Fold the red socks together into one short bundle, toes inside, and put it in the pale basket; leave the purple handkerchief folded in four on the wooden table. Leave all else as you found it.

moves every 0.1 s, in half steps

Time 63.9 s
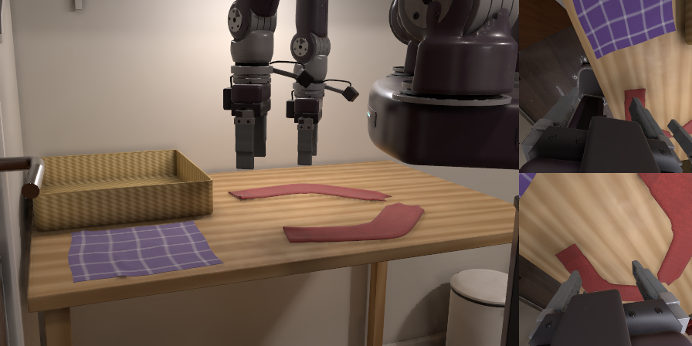C513 R523560547500600500520500598094e531435540 L494550489500600499520501598094e517435459

R502498498 L502498498
B500500498
B501500491
B501500482
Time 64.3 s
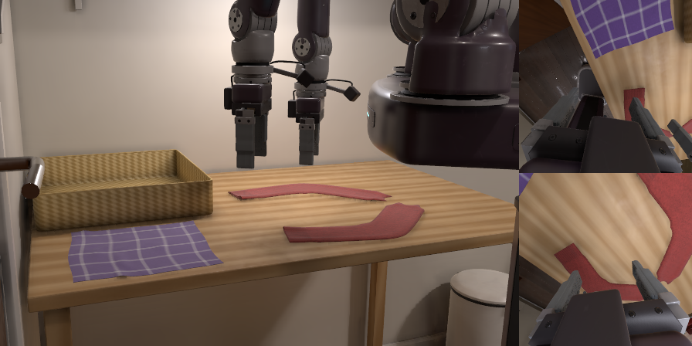C513 R525560548500600500522500598094e532435541 L494550490500600499522501598094e517435460

B502500473
B503500465
B503500456
B503499449
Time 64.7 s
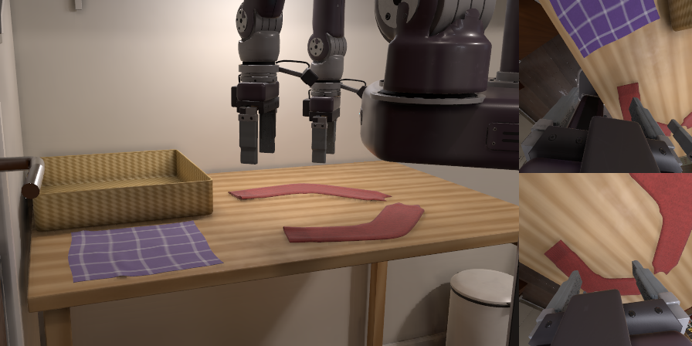C513 R533560553500600500531500595094e540435545 L497551498500600499531501595094e517435466

B504499442
B505499435
B505500430
B505500426
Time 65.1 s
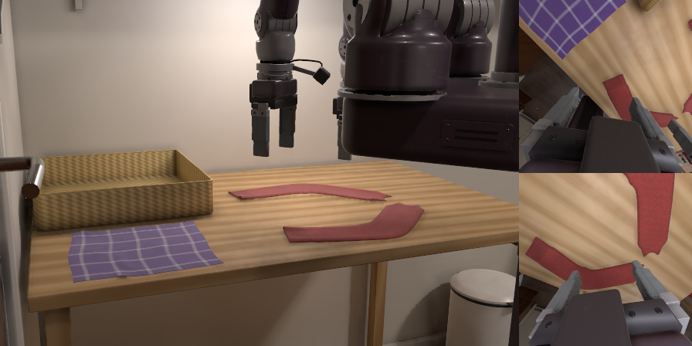C513 R552560561500600500551500586094e555435551 L505551515500600499551501586094e518435478

B506499422
L501498496 B506499419
B506499419
B506499417
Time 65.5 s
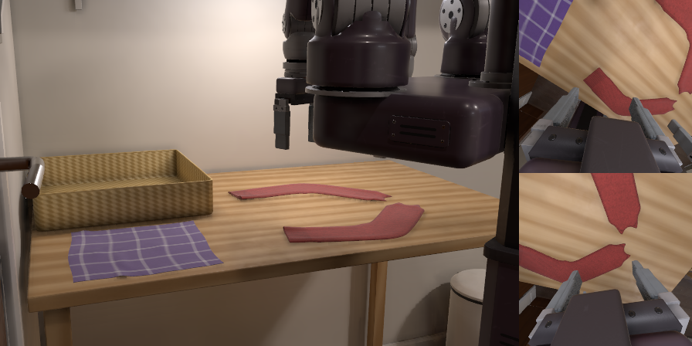C513 R575560564500600500570500572094e576435554 L519550531500600499570501571094e522435492

B506499417
B506500419
B505500421
B505499425
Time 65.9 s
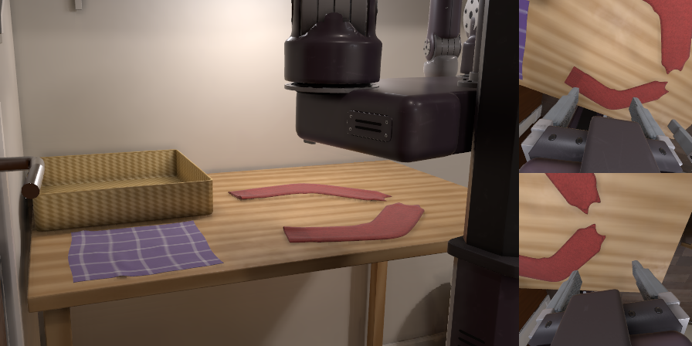C513 R598560562500600500585500553094e596435552 L535551543499600499585501553094e529435505

B505499428
B505499434
B504500440
B504500447
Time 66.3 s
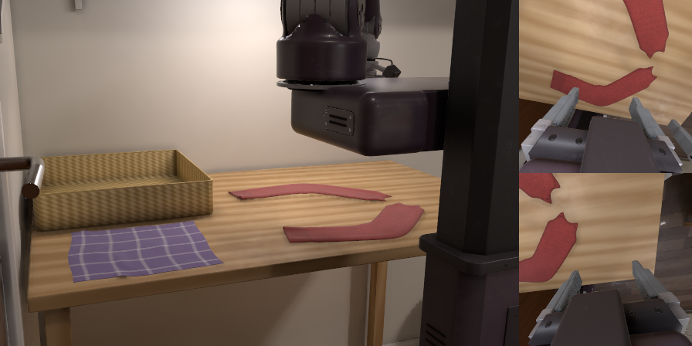C513 R616560556500600500593500536094e613435547 L551551550499600499594501535094e538435514

B504500454
B503499462
B502500471
B501500480
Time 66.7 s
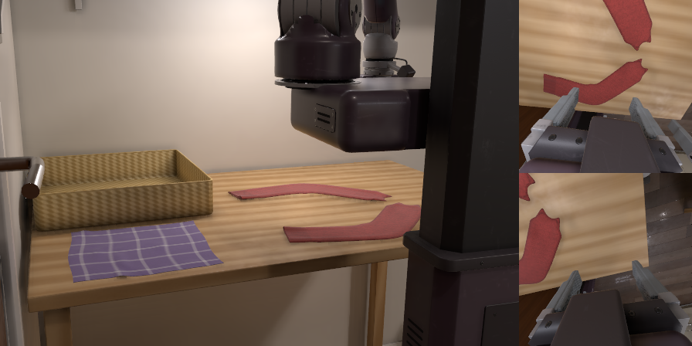C513 R625560552500600500596500526094e622435542 L559551553499600499597501526094e543435518

B501500489
hold
hold
hold
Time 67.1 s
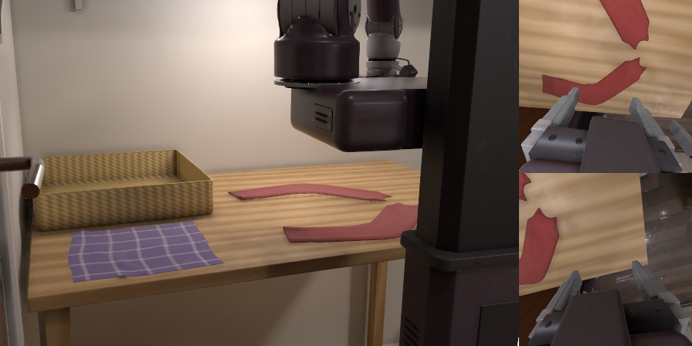C513 R626560551500600500597500524094e624435541 L561550553499600499597501524094e544435519

hold
R498498498
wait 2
R486500500500494500496 L488504488500500500496
R471502504500484500486e476506499 L473510478500502500486e496500501
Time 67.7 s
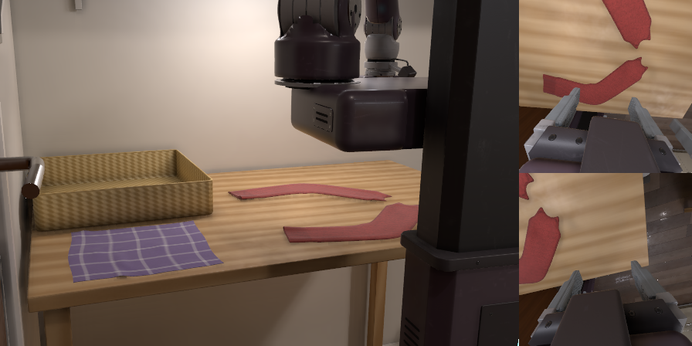C513 R624561552500600499596500528081e623435542 L559551551499600499597501524080e544435519

R452506511500472500500e458512498 L453520463502504500500e482494501
R435508515500462500489 L434528450502506500489
R425510517502456500500 L425532443500506500500
R421512519502454500487 L422534440500506500487
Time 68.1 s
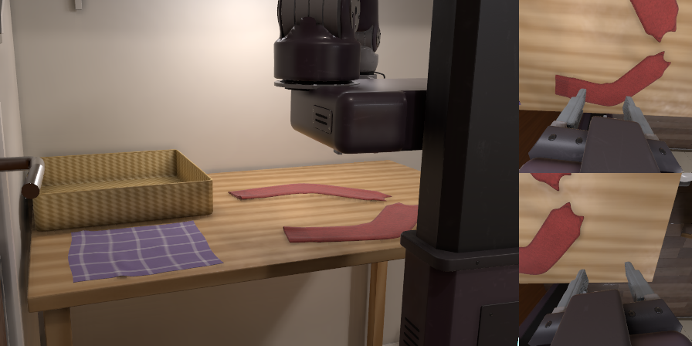C513 R610563555500600500584500554057e612437543 L545558541500600499598500520057e539434520

R421516519500450500500 L422538438500506500500
R421518517500448500494 L424540439500506500494
R423526517502454500500 L426546441500506500500
R425536515502462502500 L427550443500506500500
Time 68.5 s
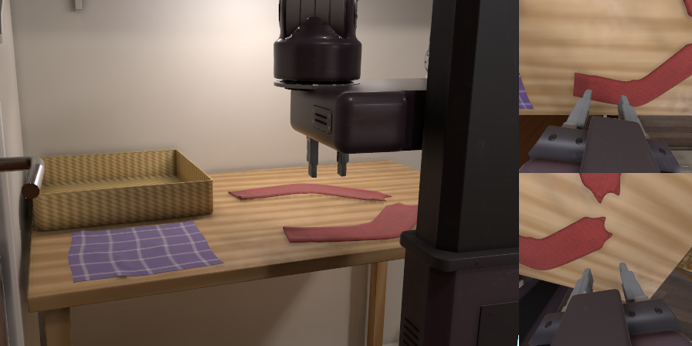C513 R594568560501600500561500579050e599442546 L530567528501600499599499515050e531439524

R429550516500468502500 L433558448
R435560515500474502500 L440564453502504502500
R452554511502480502500 L457556463
R469540506502486500500 L469542473
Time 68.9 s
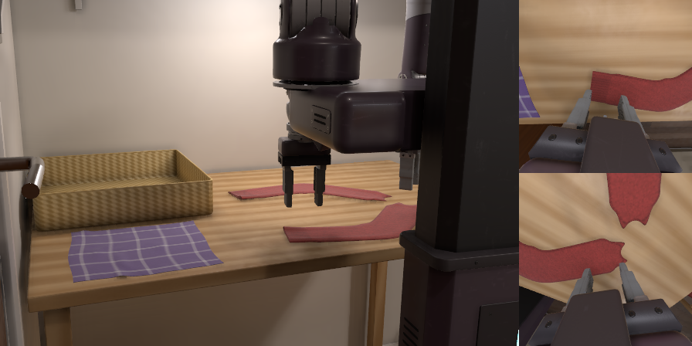C513 R582580563500600499546500589050e587454551 L519580520501600500599499513050e519453532

R486520502502492500500 L484522486
R496506499
hold
hold
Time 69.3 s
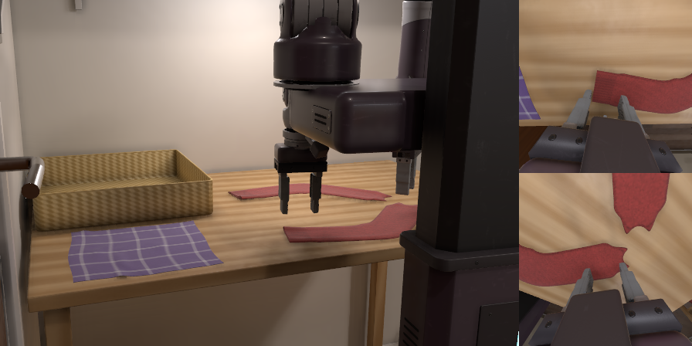C513 R581581563500600500544500590050e585456552 L517582518500600500599500513050e517456533

hold
hold
hold
R501498496
hold
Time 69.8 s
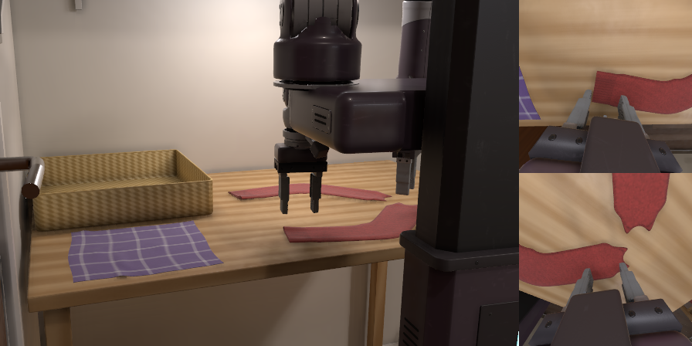C513 R581581563500600500544500590050e585456552 L517582519500600500599500513050e517456533

hold
hold
R502512502 L503512496500502500500
R507538509500498500500 L507538495
R509550509 L507550495
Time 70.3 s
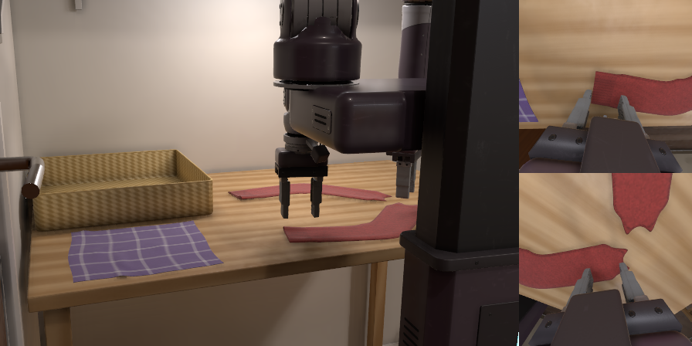C513 R581585564500600500543500590050e586460554 L518585518500600500599500512050e518460535

R505546507 L505544495
R502530502 L503528496
R500514498 L501514496
R501504496 L500506498
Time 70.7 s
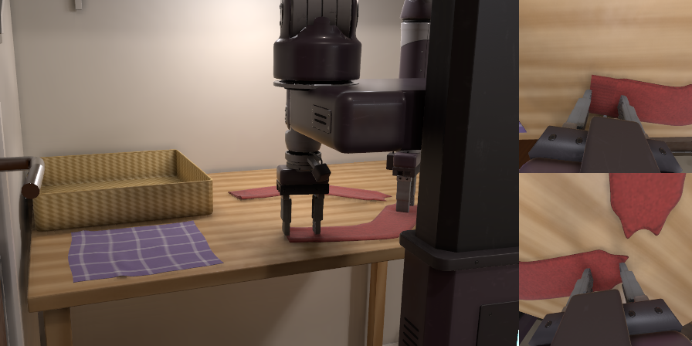C513 R582592565500600500543500590050e586467556 L518593518500600500599500512050e519468537

L500504498
L500504498
L500504498
hold
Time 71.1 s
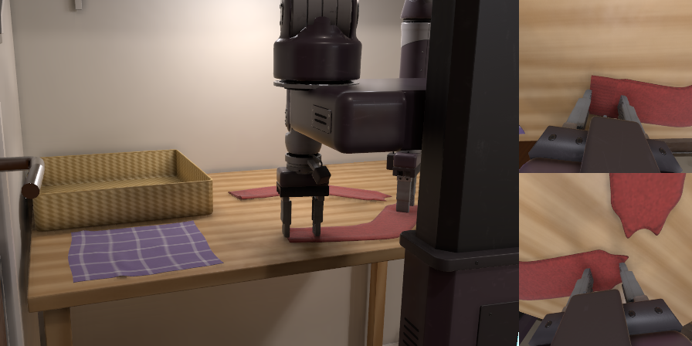C513 R582592565500600500543500590050e586467556 L518593518500600500599500512050e519469537

hold
R499504492500500500490 L506504499500500500490
R496504487500500500490 L512502500500500500490
R494504487500500500490 L516502500500500500490
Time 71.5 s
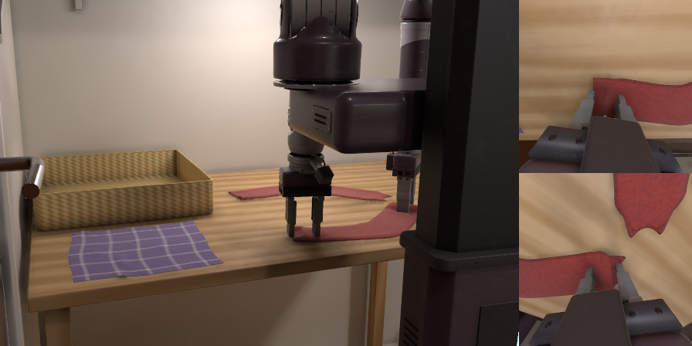C513 R581592564500600500543500590031e585467555 L520593518500600500599500512031e521469537

R494504485500500500490 L516504500500500500490
R494504485500500500490 L516502502500500500490
R494504483500500500490 L516502502500500498490
R494504483500500500490e496506485 L516504500500500498490e506504503
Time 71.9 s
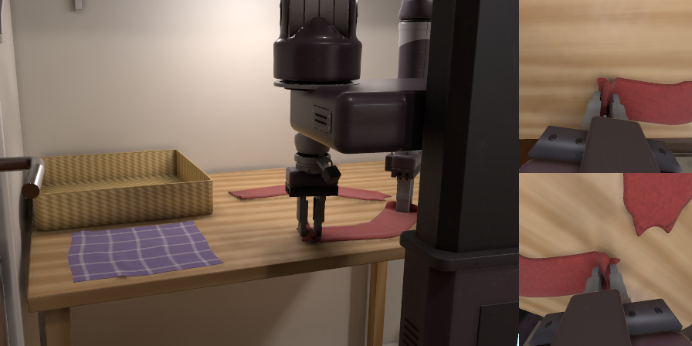C513 R580592561500600500543500590011e584467554 L523593518500600500599500512012e525469537

R494504483500500500491 L514504500500500500490
R497504490500500500495 L510502499500500500494
R499504494500500500495 L506504501500500500495
hold
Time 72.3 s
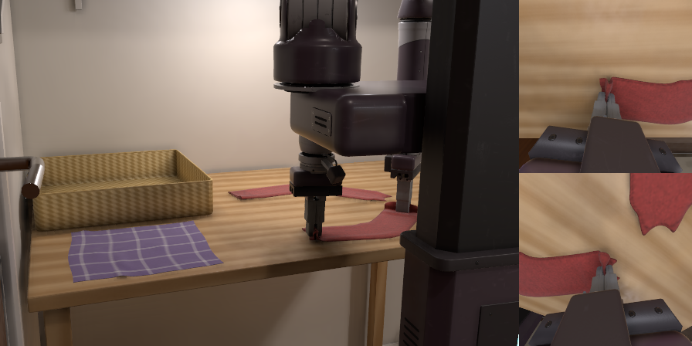C513 R579592560500600500543500590005e583467552 L525593518499600499599501513005e528469537

R501504496
hold
L500504500502500498490
hold
hold
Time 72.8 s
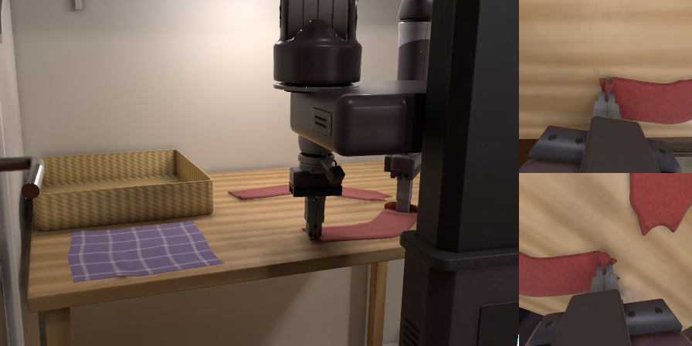C513 R579592560500600500543500590005e583467552 L525593518500600500599500513004e527469537

R498488500500502500500 L497486510500504500500
R495468503500506500500 L491464523500506500500
R490442513500508500500 L483440536500508500500
R487426518498512498500 L479426549500512500500
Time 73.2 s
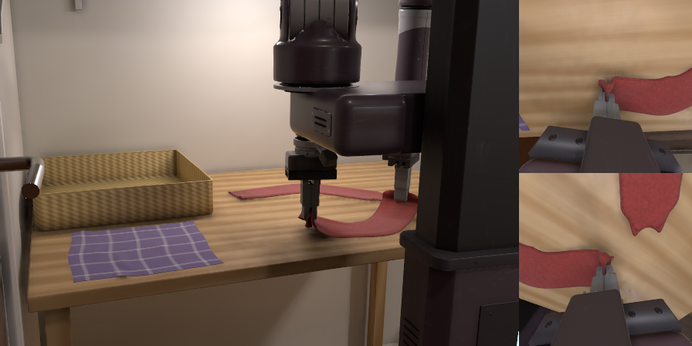C513 R578584562500600500547500588005e584461550 L522584525500600500600500507004e524460535

R486428524498516498500 L473424565500516500500
R486438530498520500500 L467432576500520500500
R484444538500522500500e504460501 L463440586500524502500e480466485
R486450544500524500500 L460448593500524502500e472466486
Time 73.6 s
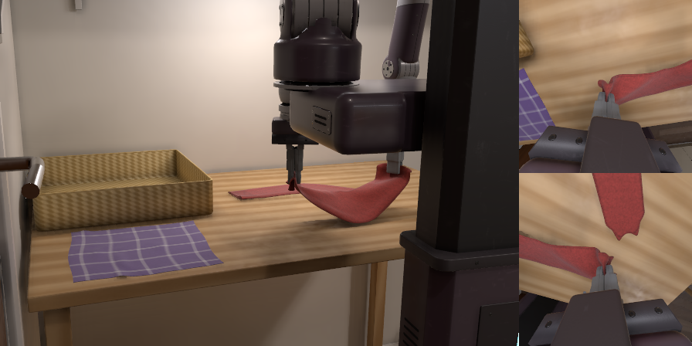C513 R575570569500600500560500580005e585449547 L515571541500600500600500492004e517445530

R485460546500524500500 L460452597500524500500e473480490
R481466546500526500500 L460456597500526500500
R482474544500526500500 L461470600500526502500
R480482544500526500500 L463484604502528502500
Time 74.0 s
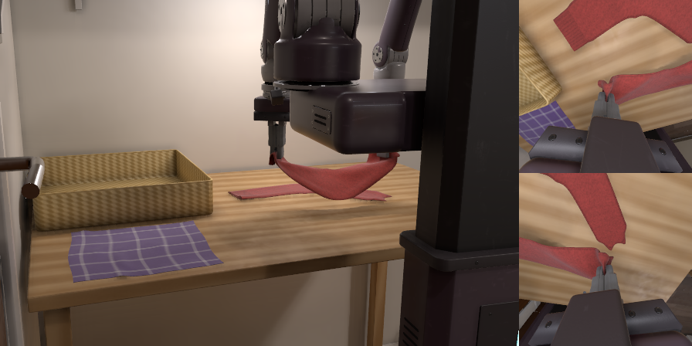C513 R571564579500600499574500567005e585447548 L506563563500600499596499474004e511443530

R480492544500528500500 L465496606502528500500
R478500543502528500500 L466502608502528500500
R480506544502528500500 L467506606502528500500
R482510544502526500500 L469510603504528501500
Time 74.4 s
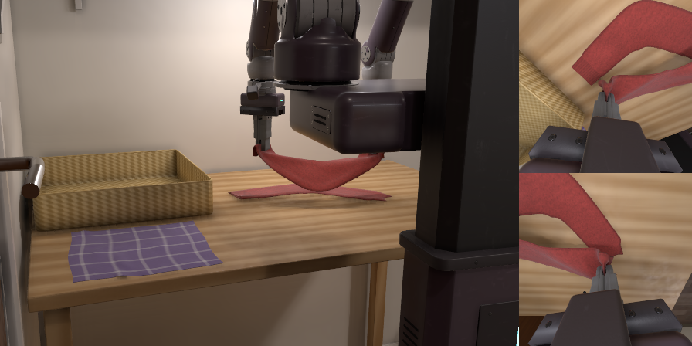C513 R567564588501600499585500552005e583451551 L499563583501600499590499456004e507454538

R485520546502520500500 L479520592508520503500
R489530551502512500500 L489532579512512504500
R496542554 L496544568516506502500
R500548555 L502550559518502503500
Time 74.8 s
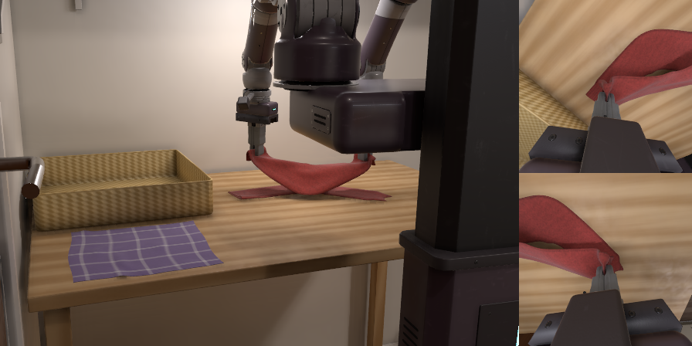C513 R564572600501600499590500543005e582461557 L496571603500600506585503447004e506470545

R502552553 L504554555518500503500
R503554551504500503500 L505554551518500503500
R505554547508500503500 L505554547520500503500
R504552543510500503500 L506552545522500503500
